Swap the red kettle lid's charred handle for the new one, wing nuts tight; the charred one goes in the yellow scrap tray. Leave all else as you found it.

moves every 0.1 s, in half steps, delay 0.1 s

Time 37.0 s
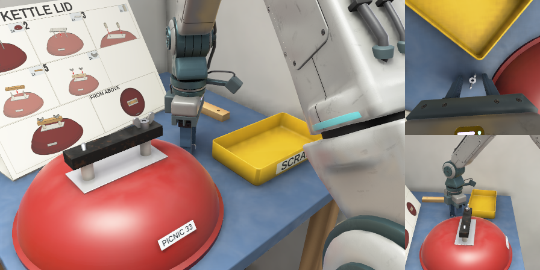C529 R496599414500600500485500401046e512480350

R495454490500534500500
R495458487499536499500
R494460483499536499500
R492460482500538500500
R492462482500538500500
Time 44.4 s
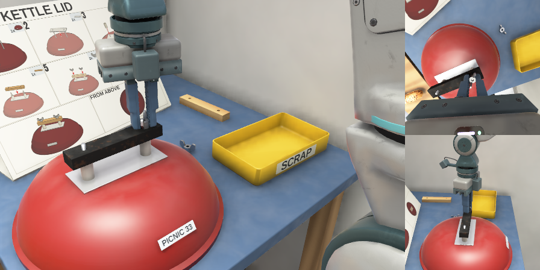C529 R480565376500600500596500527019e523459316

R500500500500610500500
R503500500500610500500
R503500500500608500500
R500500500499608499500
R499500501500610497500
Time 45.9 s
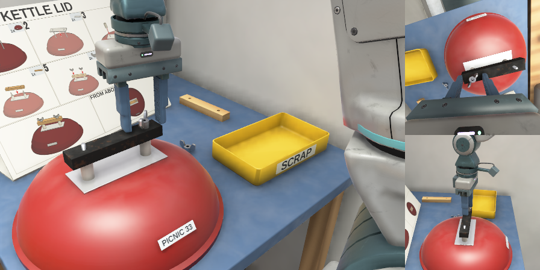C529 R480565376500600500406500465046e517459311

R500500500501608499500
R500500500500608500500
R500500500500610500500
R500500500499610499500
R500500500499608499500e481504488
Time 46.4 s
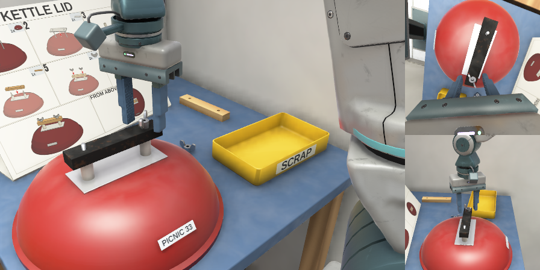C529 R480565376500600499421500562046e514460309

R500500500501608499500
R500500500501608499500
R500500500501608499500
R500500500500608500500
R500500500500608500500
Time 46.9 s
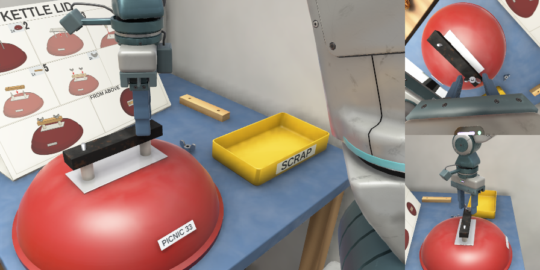C529 R480565376500600500510500599046e509461306

R501500501501610499500
R500500500500610497500e467510483
R500500500499596499460
R500500500500534500460
R501500501500464500460
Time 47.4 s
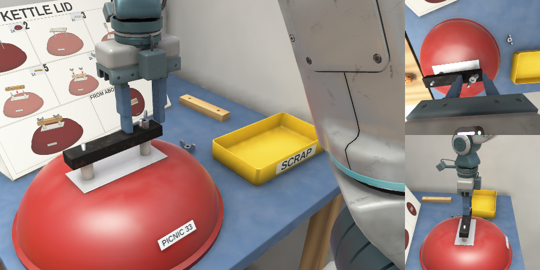C529 R480565376500600499578500562046e503463303

R500500500500418500500
R500500500501398501469
R500500500500390503500
R500500500499388501500
R500500500499388501500
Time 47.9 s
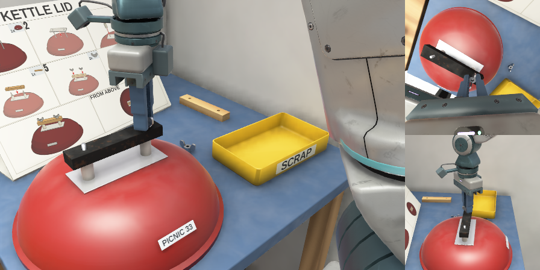C529 R480565376500600500499500600014e510461307

R500500500499388501500
R500500500499388501500
R500500500499388501500
R500500500499388501500
R500500500499388501500
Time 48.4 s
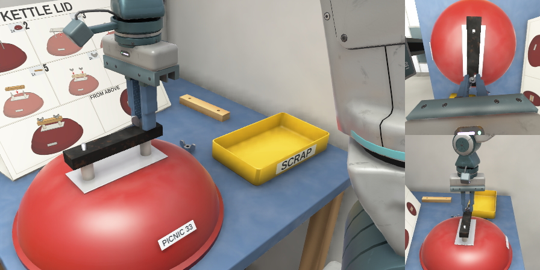C529 R480565376500600500413500549014e514460310

R500500500499388501500
R500500500499388501500
R499500501499390501500
R499500501500390503500
R499500501500388503500
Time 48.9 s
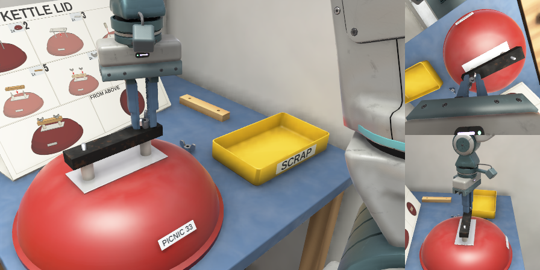C529 R480565376500600500413500450014e518459312

R499500501500388503500
R497500500499388501500
R497500500499388501500
R497500500499388501500
R499500499500388503500e503500500
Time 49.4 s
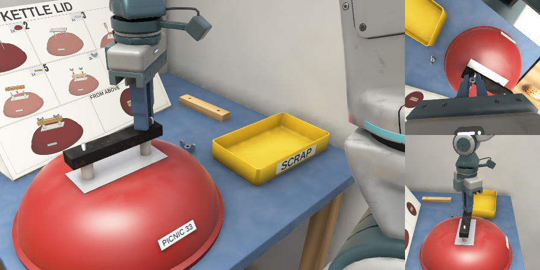C529 R480565376501600500500500400014e520459314

R499500499500388503500
R499500499499388501500
R499500499499388501500
R499500499499388501500
R499500499499388501500
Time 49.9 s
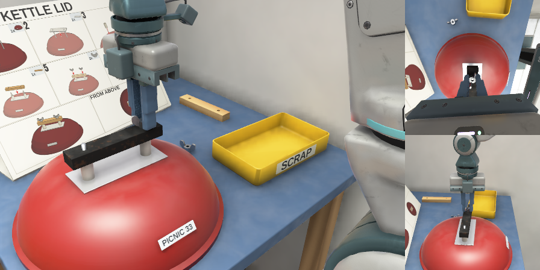C529 R480565376500600500587500450014e522459314

R499500499499388501500
R499500499499388501500
R499500499499396501500
R499500499499434501500
hold
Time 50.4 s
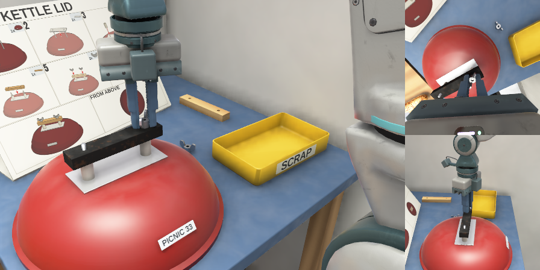C529 R480565376500600500593499537014e524459316

hold
hold
R499500499500546500532
R499500499500592500500
R499500499500610500500
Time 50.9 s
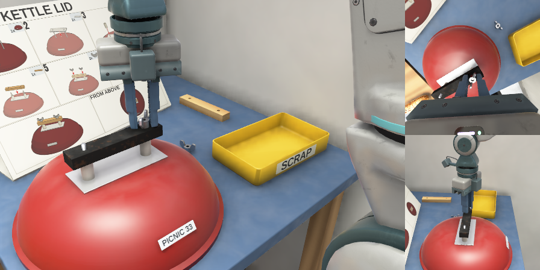C529 R480565376500600500600500507046e523459315

R501500501500610500500
R501500501500610500500
R501500501500608500500
R500500500499608499500
R500500500500610497500
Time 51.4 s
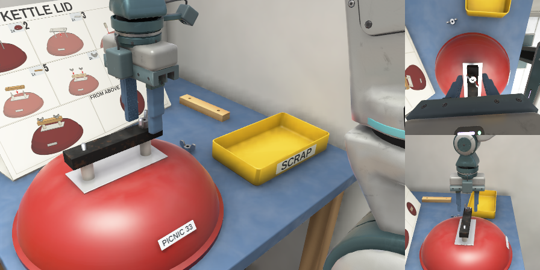C529 R480565376500600500558500419046e521459314

R500500500500610497500
R501498499501608499500
R500500500500608500500
R500500500500610500500e487502491
R501500501501610499500
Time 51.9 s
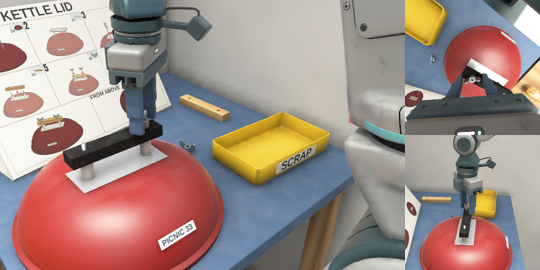C529 R480564376500600500460500408046e519459312

R499500499500608497500
R500500500499608499500
R500500500500608500500
R500500500501610499500
R500500500501610499500
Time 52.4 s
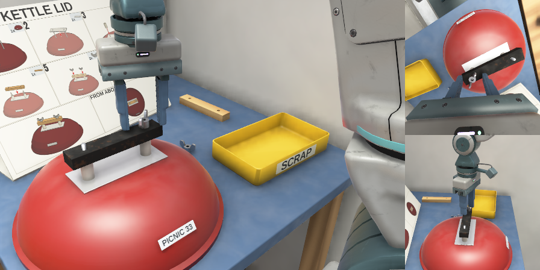C529 R480564376500600500401500486046e516460311

R500500500500608500500
R500500500500608500500
R500500500500610500500
R500500500501610499500
R501500501501608499500e480504487
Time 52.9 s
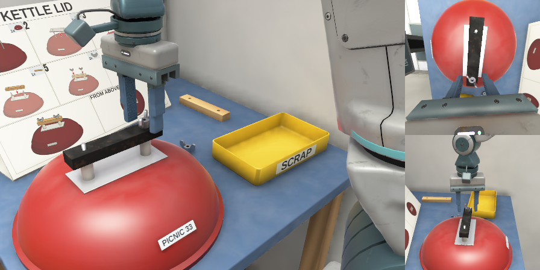C529 R480564376500600500436500577046e514460309

R501500501500608500500
R499500499500610500500
R500500500499610499500
R500500500500608497500
R500500500501608499500
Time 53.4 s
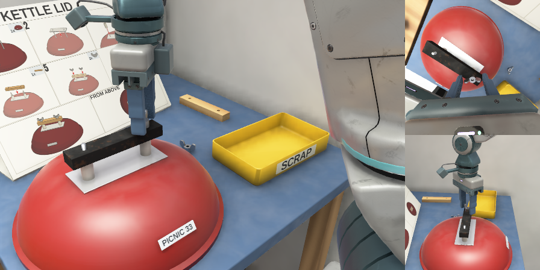C529 R480564376500600499532500595046e508461306

R501500499501608499500
R501500501500598500460
R499500501500536500460
R500500500500464500460
R500500500500418500484
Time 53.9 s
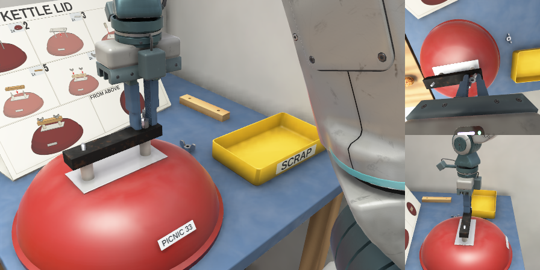C529 R480564376500600500572500569014e505462304

R500500500500396500500
R500500500499388501500
R500500500499388501500
R500500500499388501500
R500500500499388501500
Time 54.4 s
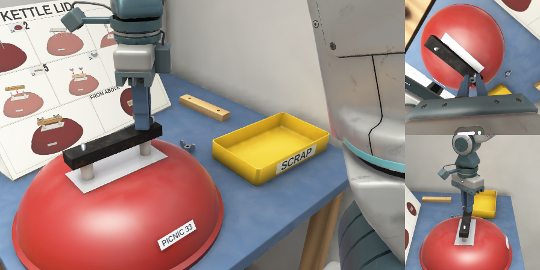C529 R480564376500600500479500598014e511461307

R500500500499390501500
R500500500499390501500
R500500500499388501500
R500500500499388501500
R500500500499388501500
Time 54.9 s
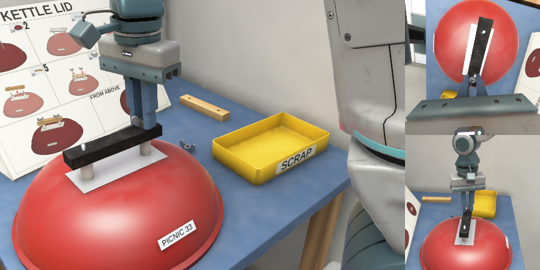C529 R480564376500600500405500532014e516460310

R500500500499388501500
R500500500499388501500
R500500500499388501500
R500500500499388501500
R500500500499388501500
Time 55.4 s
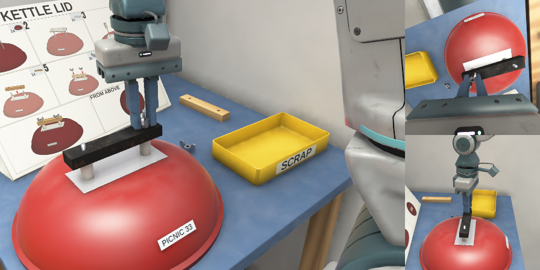C529 R480564376500600500425500434014e518459312

R500500500499388501500
R500500500499390501500
R500500500499390501500
R500500500499388501500e501498501
R500500500499388501500
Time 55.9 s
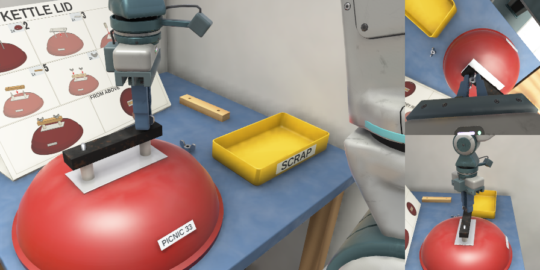C529 R480564376500600500519500402014e520459313

R500500500499388501500
R500500500499388501500
R500500500499388501500
R500500500499388501500
R500500500499388501500
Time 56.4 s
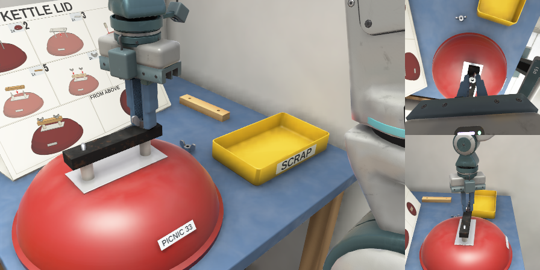C529 R480564376500600500595500467014e522459315

R500500500499388501500
R500500500499396501500
R500500500499434501500
hold
hold
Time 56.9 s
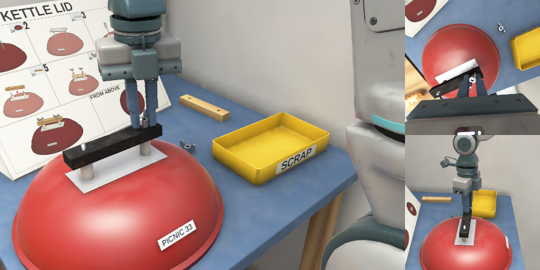C529 R480564376500600500593500537014e524459316

hold
R500500500500546500532
R500500500500590500500
R500500500500608500500
R500500500501610499500
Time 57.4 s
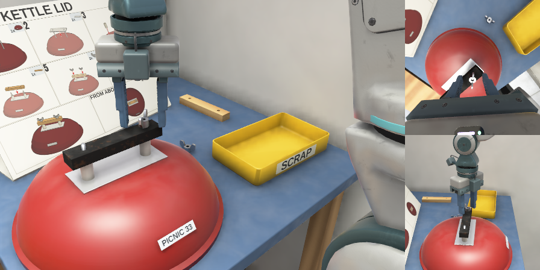C529 R480564376500600500599500485046e523459315

R500500500501608499500
R500500500500608500500
R500500500500610500500
R500500500500610497500
R500500500500608497500
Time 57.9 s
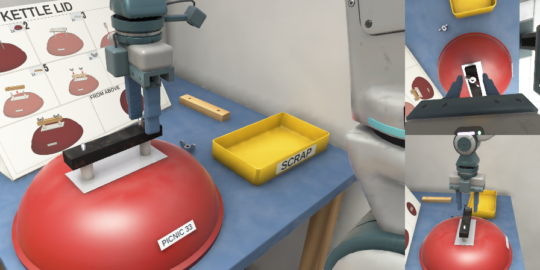C529 R480564376500600500538500408046e521459314

R500500500500608500500
R500500500500610500500e488502489
R500498500500610500500
R499500499500608497500
R503500500500608497500
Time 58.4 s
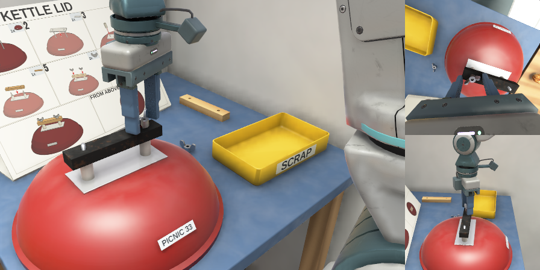C529 R480564376500600500441500419046e518459312

R500500500500608500500
R500500500500610500500
R500500500500610500500
R500500500501608499500
R500500500500608497500
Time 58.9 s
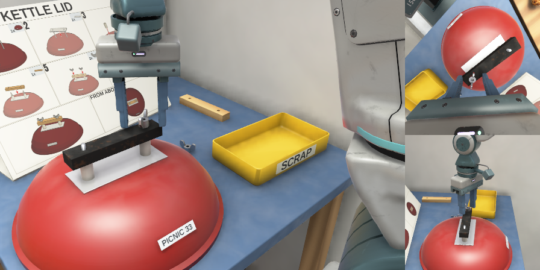C529 R480564376500600500400500507046e516460310

R500500500499610499500
R499500501500610500500
R501500501501608499500e483502489
R500500500501608499500
R500500500501610499500
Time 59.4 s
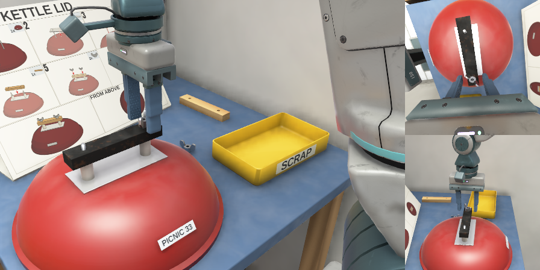C529 R480564376500600500454500589046e512460308

R500500500500610500500
R500500500500608500500
R500500500501608499500
R501500499501608499500
R500500500500610500500e470510483
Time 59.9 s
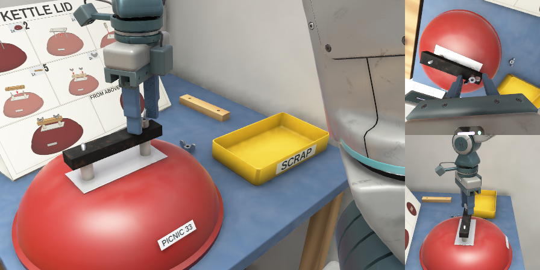C529 R480564376500600500552500585046e508461305

R500500500500598500460
R500500500500534500460
R501500501500464500460
R501500501500418500485
R501500501500396500500
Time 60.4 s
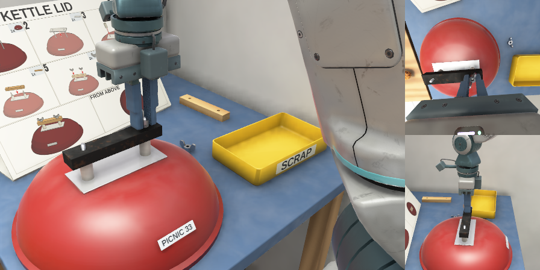C529 R480564376500600500560500580014e506462304

R501500501500388500500
R501500501499388501500
R501500501499388501500
R501500501499388501500
R501500501499388501500
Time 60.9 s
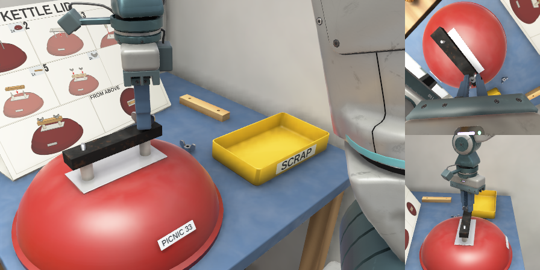C529 R480564376500600500461500592014e512460308

R501500501499390501500
R501500501499390501500
R501500501499388501500
R501500501500388503500
R501500501501388501500
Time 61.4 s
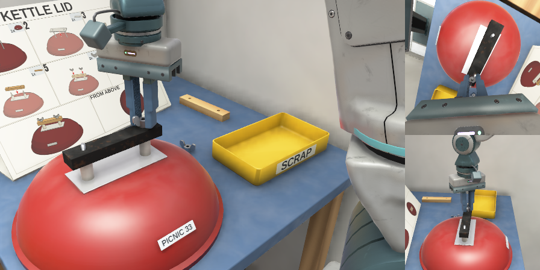C529 R480564376500600500401500513014e516460310

R501500501500388500500
R501500501500388500500
R501500501499388501500
R501500501499388501500
R500500500500388500500
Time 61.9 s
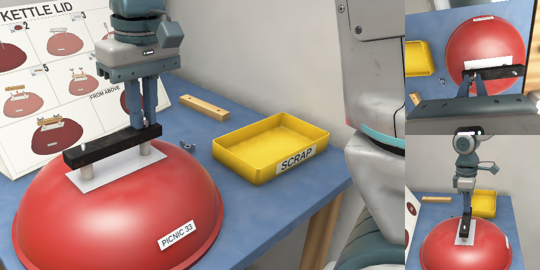C529 R480564376500600500439500421014e519459312

R500500500500388500500
R500500500499388501500
R500500500499388501500
R500500500499388501500
R500500500499388501500
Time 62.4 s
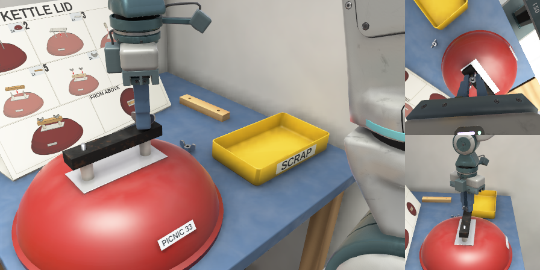C529 R480564376500600500538500407014e521459314

R500500500499390501500
R500500500500390503500e503500500
R500500500500388503500
R500500500499388501500
R500500500499388501500
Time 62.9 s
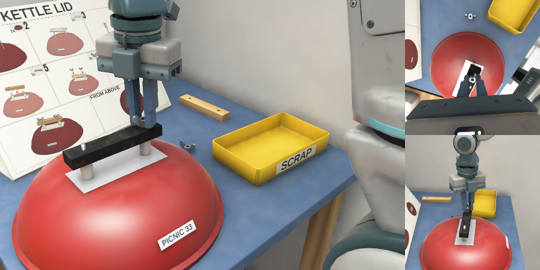C529 R480564376500600500599500486014e523459315

R500500500500396503500
R500500500501434501500
R500500500500476500500
hold
hold
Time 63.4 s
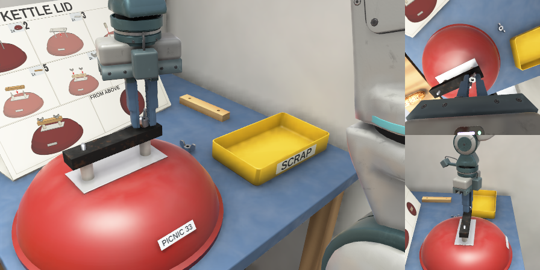C529 R480564376500600500594500535014e524459315

R500500500500542500532
R500500500500582500500
R500500500500598500500
R501500501501600499500
R500500500500600497500
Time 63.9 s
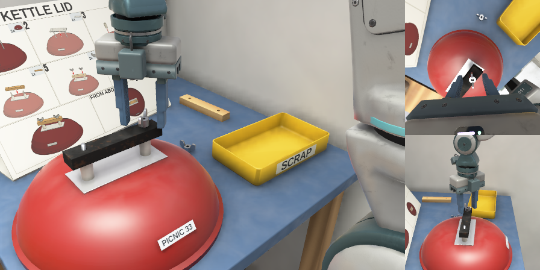C529 R480564376500600500595500469046e523459315

R500500500499600499500
R499500501500600500500
R500500500501600499500
R500500500501598499500
R500500500500598500500
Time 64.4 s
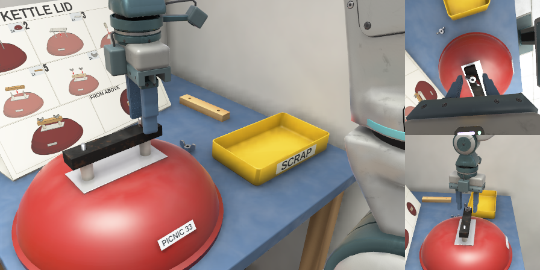C529 R480564376500600500532500405046e521459314

R500500500500600500500
R500500500499600499500
R500500500499600499500
R500500500501600499500
R500500500501600499500e487500491
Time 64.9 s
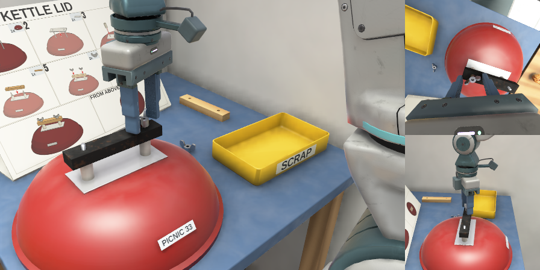C529 R480564376500600500443500418046e519459312

R500500500500588500460
R500500500500528500460
R501500501500464500460
R500500500500422500500
R501500501499404501500
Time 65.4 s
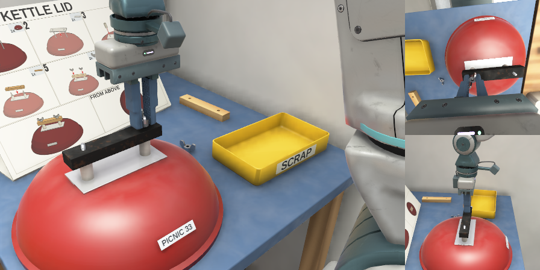C529 R480564376500600500437500422014e519459312

R501498501499400501500
R501498501500400500500
R501498501500400500500
R501498501499400501500
R501498501499400501500
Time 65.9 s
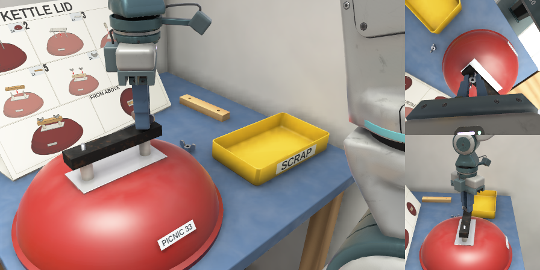C529 R480564376500600500526500403014e521459314

R501498501500400503500
R501498501500400503500
R501498501500400500500
R501498501500400500500
R500496500500400500500
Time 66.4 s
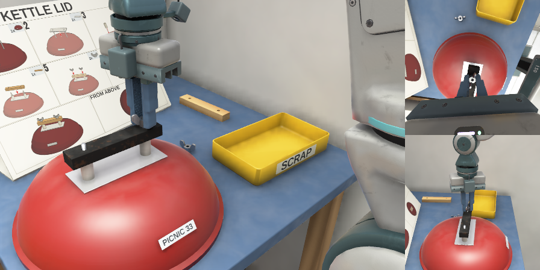C529 R480564376500600500593500463014e523459315

R500496500500400500500
R499496499499406501500
R499498499499440501500
hold
hold
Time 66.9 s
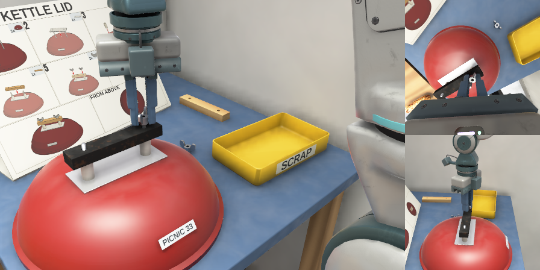C529 R480563376500600500597500526014e524459316

hold
R501482501500502500500
R506462500500506500500
R530454497500514500500
R554458495500522500500
